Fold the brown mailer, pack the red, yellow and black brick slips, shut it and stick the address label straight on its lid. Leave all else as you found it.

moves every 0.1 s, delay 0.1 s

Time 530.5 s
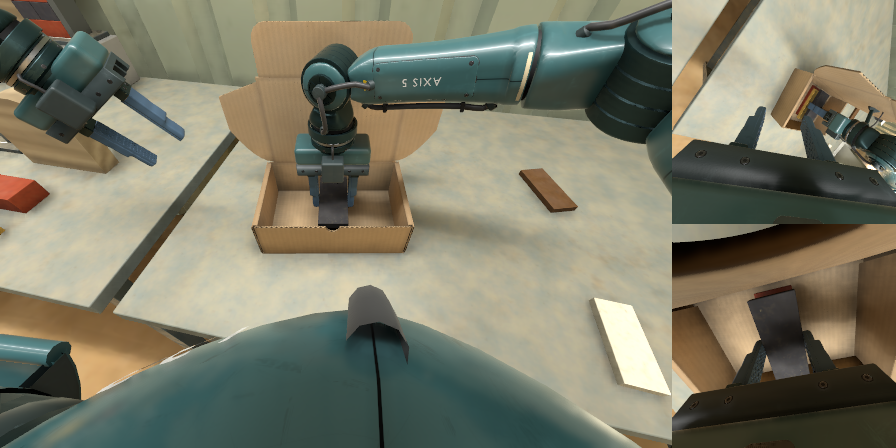C552 R499594336500600500600500501051e567525306 L442559331549585518581448526050e370534264 E506551

R501505500
R501503500500500500515
hold
hold
hold
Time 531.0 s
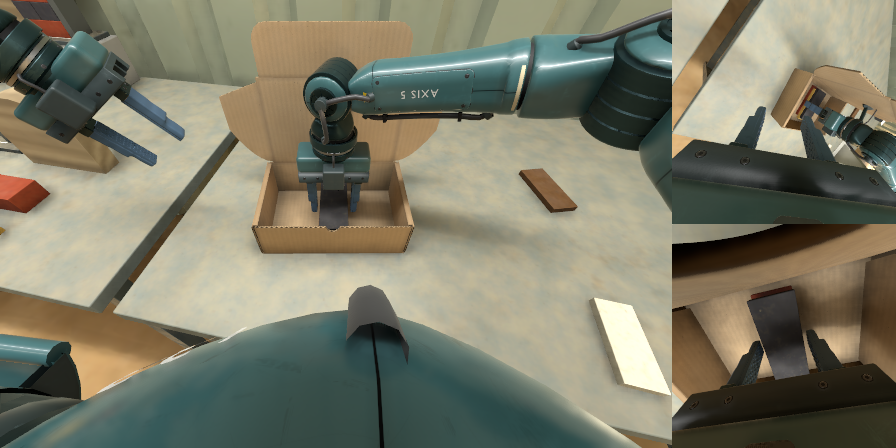C552 R499596336500600500600500501066e567525306 L442559331549585518581448526050e370534264 E506551

hold
hold
R500486499 L502496508493491497486
R501470498500501500470 L505492517485482492500
R505459494500507502500 L507487525477474489500
R511454490499515505500 L508483531471468487500
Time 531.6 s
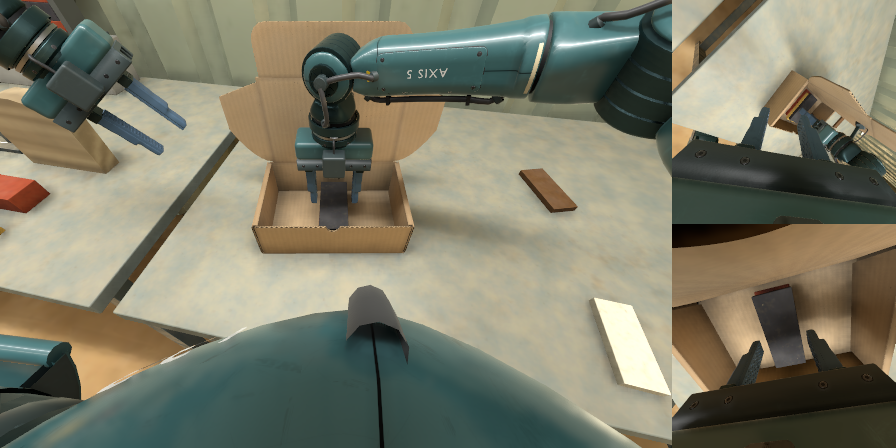C552 R500585334499600500600501496052e570520304 L444556338554583512565449556036e373532272 E506551

R521459486497528509500e538477485 L509481532469466486500e516487530
R529468484494539512500 L509481530468467487500
R531474488490544512500 L510483527466468488500
R530477495486545511500 L513490522467470489500
R528481501483545510500 L523510514479481493500
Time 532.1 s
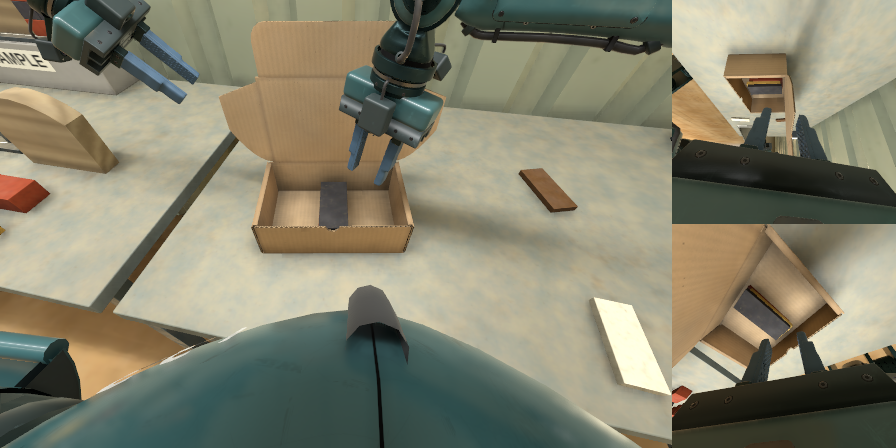C552 R515567328477597495571513431036e593513294 L449546353569573500506494600036e381526287 E506551

R526482504481544509500e528499482 L533529505492492497500
R524483507479543507500 L533532501
R521484508477542506500 L524524500
R519485510475542505500 L513513500
R518486511474541504500 L504504500500500500500
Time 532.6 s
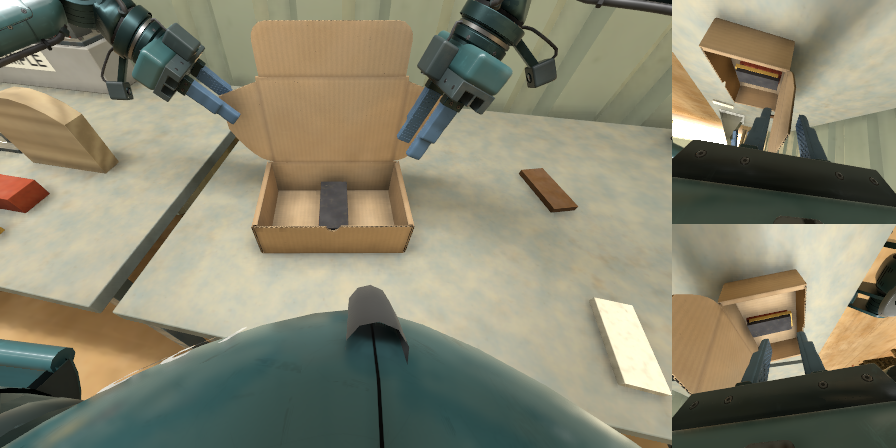C552 R528557332455588485494480402036e605513286 L463559355571571500499501600036e385530291 E506551

R516487511473539503500e507498493
R515487512472539503500e505497494
R513487513471539503500e504499496
R512488513469538503500e503500498 L500500500
R510487514468536503500e501499499
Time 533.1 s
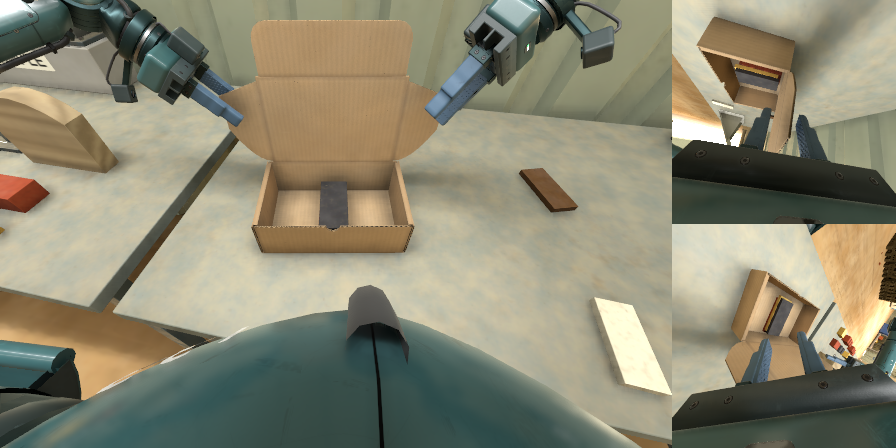C552 R536550339436574481438435455036e608513284 L464559355571571500499501600036e385530291 E506551

R508487514467535503500e500499499
R506488514466534504500
R505488513465533504500
R505487513464532504500
R504487514463530505500
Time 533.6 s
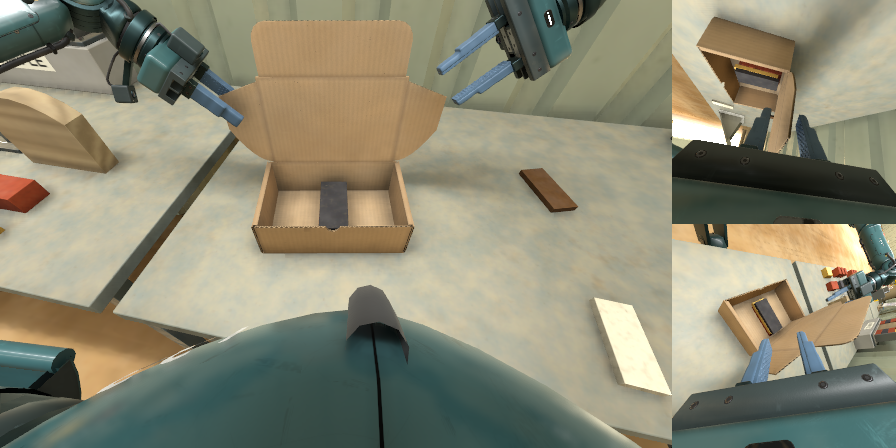C552 R539543347419557485443431545036e608513284 L464559355571571500499501600036e385530291 E506551

R501487514462528507500
R500488513461527507500e500498499
R499487513460526508500e500496498
R495487512461524509500
R482491509470517507500
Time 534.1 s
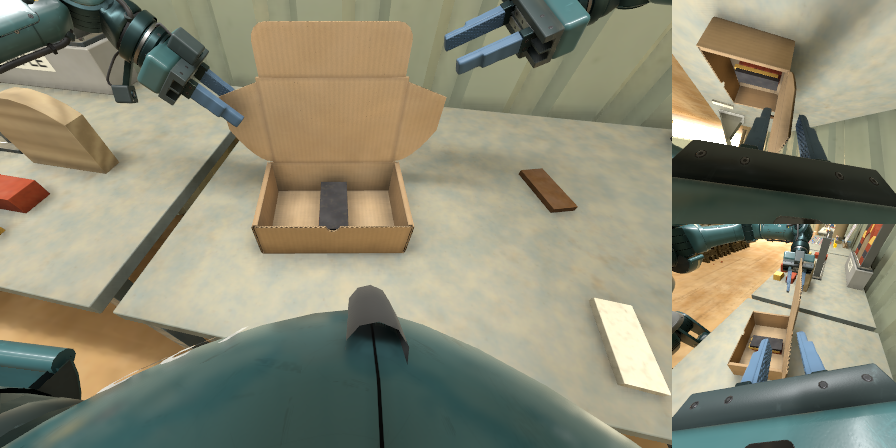C552 R539536354407536496489484598036e608512283 L464559355571571500499501600036e385530291 E506551

R468494505482510505500
R463497502491505502500
R468499501
R482500500
R495500500
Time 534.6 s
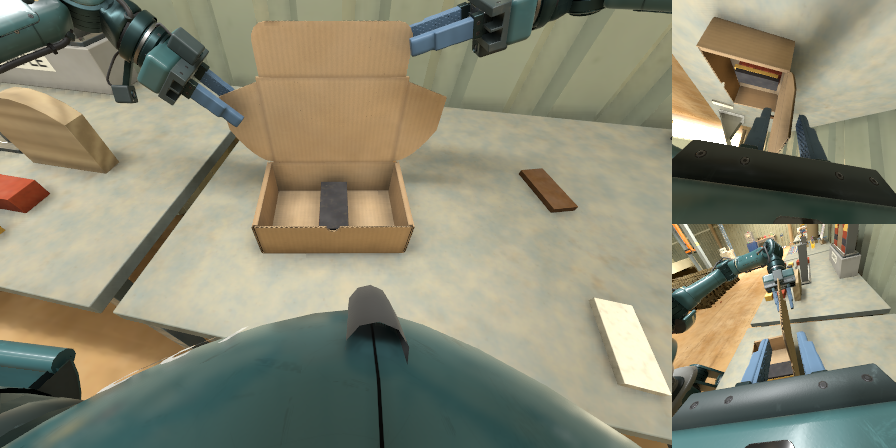C552 R523534355405532499499502600036e604511286 L464559355571571500499501600036e385530291 E506551

R500500500
hold
R500500500500500500464 L500500500500500500464
hold
hold
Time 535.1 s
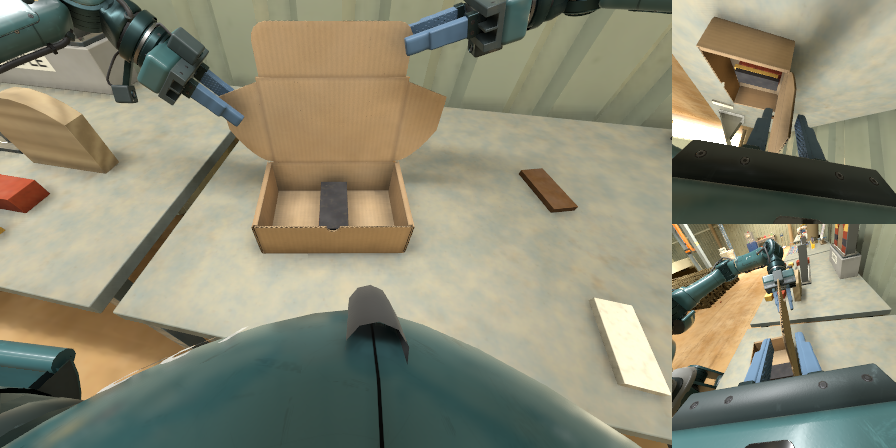C552 R523534355405531499499502600022e604511286 L464559355571571500499501600023e385530291 E506551

hold
hold
hold
hold
hold
R500501499503500500500
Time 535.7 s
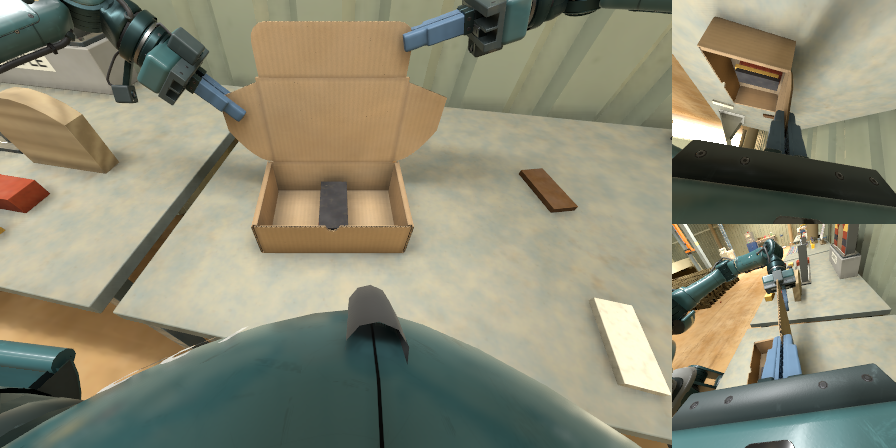C552 R523534356405531499499502600002e604511287 L464559355571571500499501600002e385530291 E506551

R500502494516500500500
R500503489530500500500e522503481
R500505486536500500500e526509479
R501507487537500500500e526516480
R501509488538499500500e523521483
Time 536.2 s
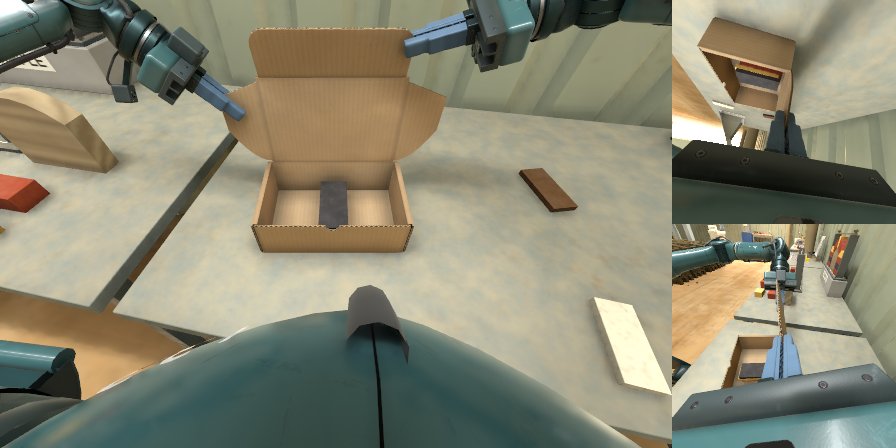C552 R523535351405529513500458591002e615514278 L464559355571571500500501600002e385530291 E506551

R501511490538499500500e520527486
R501513491538499500500e517532489
R501514493538499500500
R501515495537500500500
R501515496537500500500
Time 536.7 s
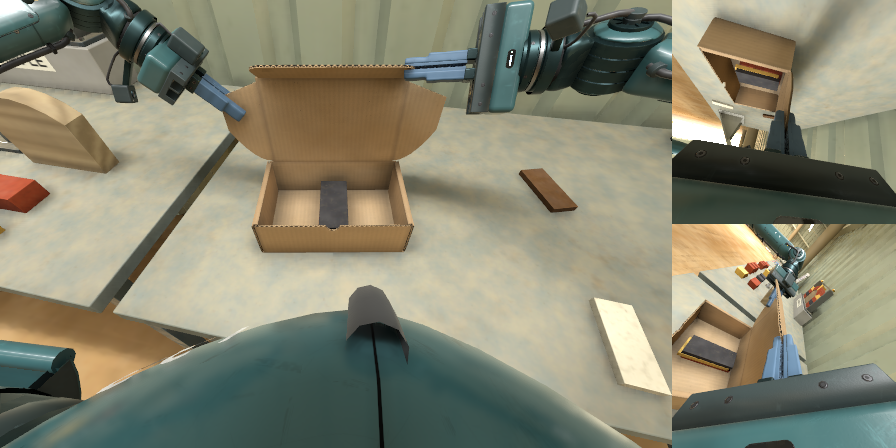C552 R523540345405512528500409541002e623532271 L464559355571571500499501600002e385530291 E506551

R501516498537500499500
R501516500538500499500
R500515502538500500500
R500514504537500500500
R500513506537501500500
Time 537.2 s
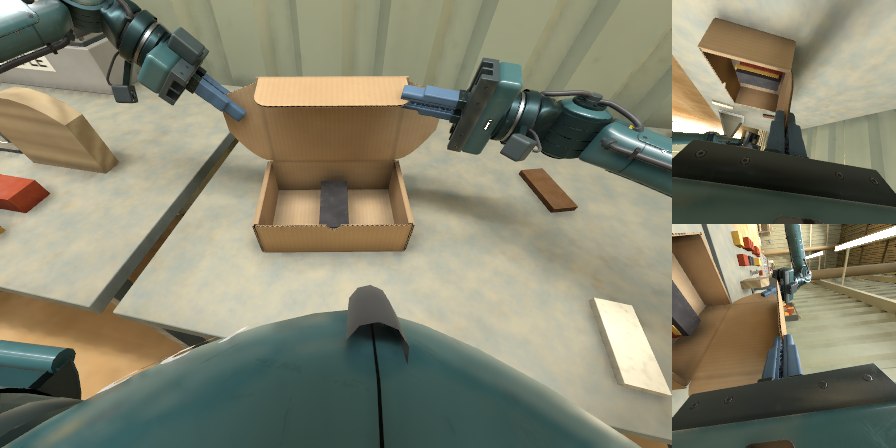C552 R523548345405491528501404471002e622556270 L464559355571571500499501600002e385530291 E506551

R500512507535501500500e486530505
R500507505522501500500e491516504
R500501501505501500500
R500495497486501499500
R500490495471501499500
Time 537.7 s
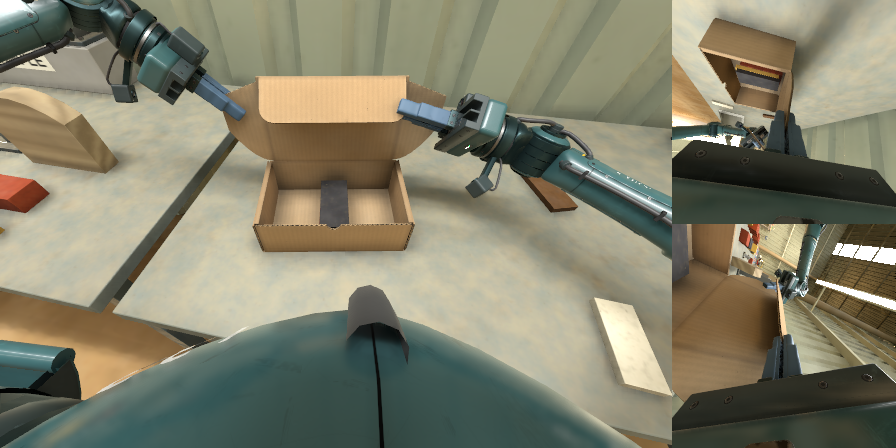C552 R523552347405481524500420440002e619562271 L464559355571571500499501600002e385530291 E506551

R500487495466500500500
R500487496467500500530
R500492498480500500500
hold
hold
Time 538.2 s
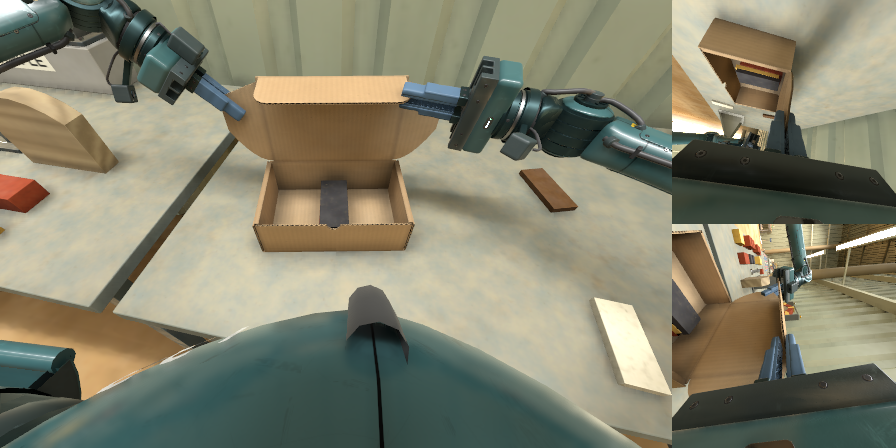C552 R523546345405496530499401486016e624548270 L464559355571571500499501600002e385530291 E506551

hold
R500500499
R503499499501499500504
R518496500505497497500
R533493501510494493500
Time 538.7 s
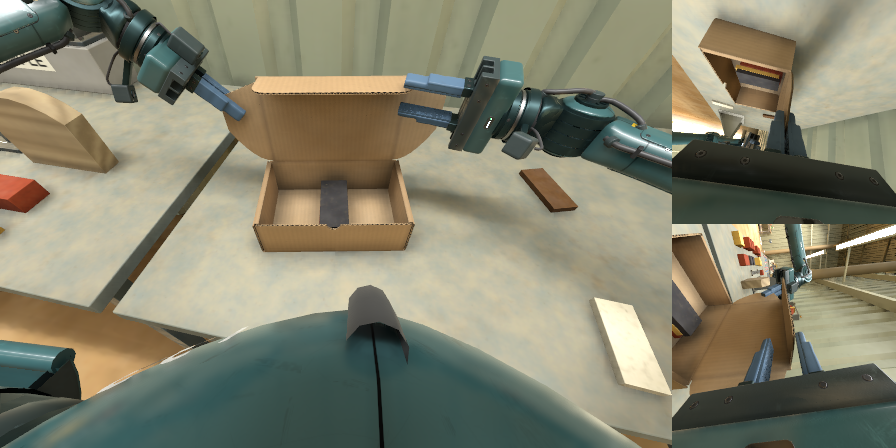C552 R525546344404496529499401484036e625548269 L464559355571571500499501600002e385530291 E506551

R532492503520488486500
R524494505528482480500
R520496506531480478500e487480523
R520497507532480478500 Le500496499
R517500509532480478500
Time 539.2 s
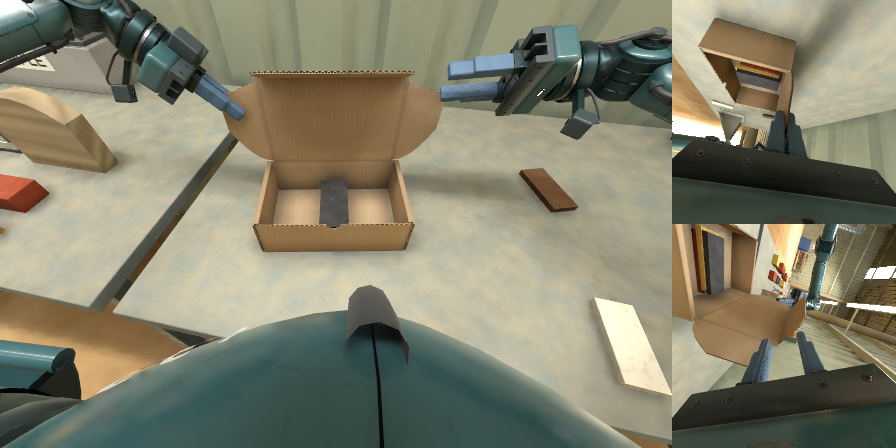C552 R540543347402520505481423439036e620538276 L464559355571571500499501600002e385529291 E506551

R514503511532480477500
R513504512532481477500
R511506512531481478500
R499517511528482480500
R484529510524485483500
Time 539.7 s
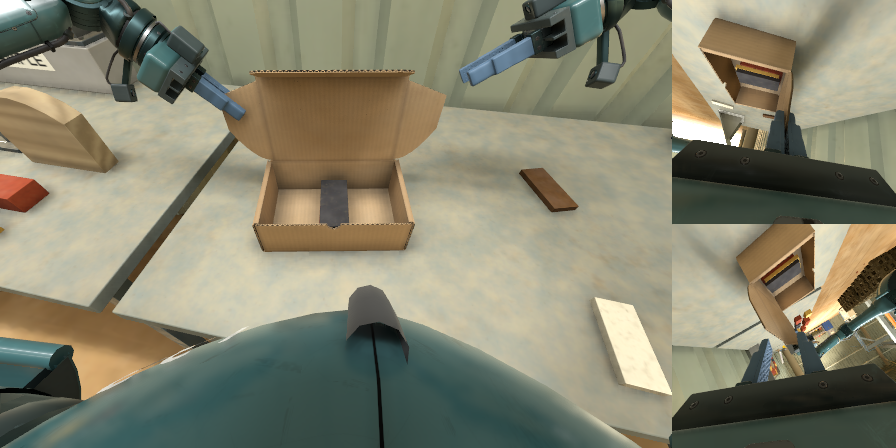C552 R547545353421561495491480402036e611530286 L464559355571571500499501600002e385528291 E506551

R474533506514491490500
R471531501505497496500e494506506
R482519500
R494506500
hold
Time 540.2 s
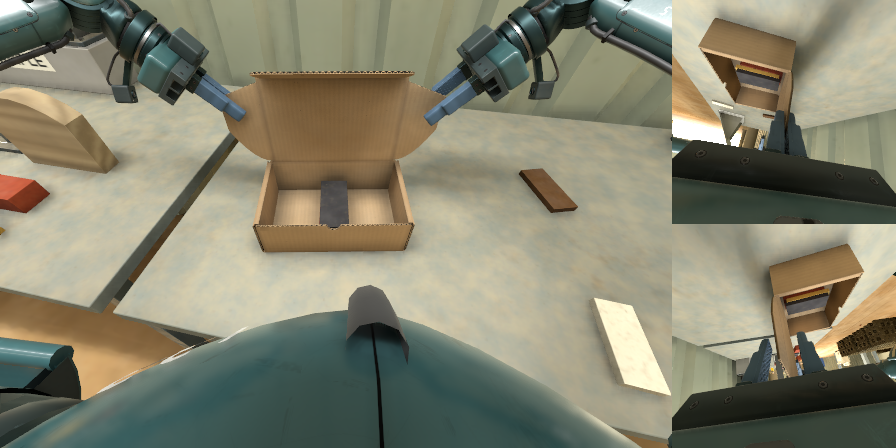C552 R536560355430571498501499400036e608532289 L464560355571571500499501600002e385529291 E506551

hold
R500500500500500500464
hold
hold
hold
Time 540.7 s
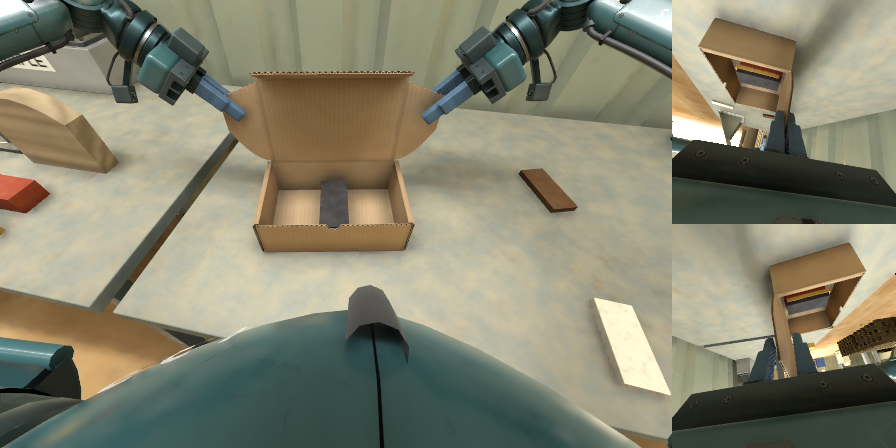C552 R536560355430571498501499400015e608532289 L464559355571571500499501600002e385529291 E506551

hold
hold
R500500499
hold
R500500499500504500500 L500500499500496500500
R500500499501511500500 L500500498501488500500
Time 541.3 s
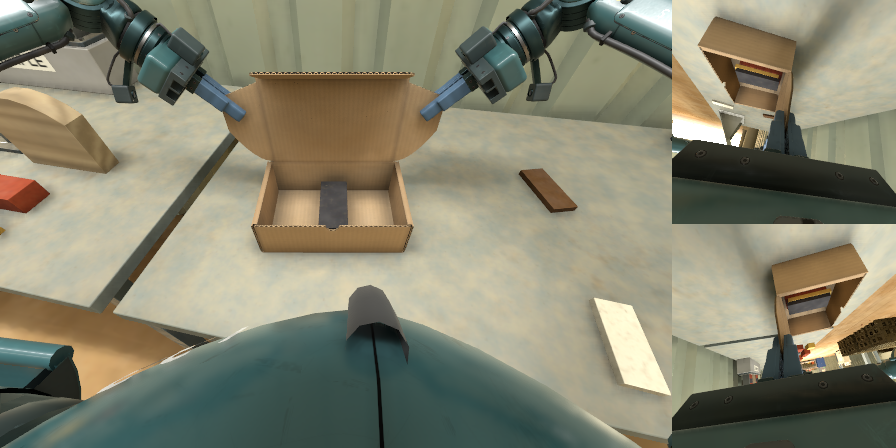C552 R536560355430571499500499400002e609532288 L464559354571571500499501600002e384529290 E506551

R499500497501521500500 L501500496502478500500
R498501494500531499500 L502501494501469500500
R497501492500535499500e521480473 L503501492500466500500
R496501492500533499500e513476479 L504500493500468500500
R496501494499530499500e505476487 L505500494500470500500
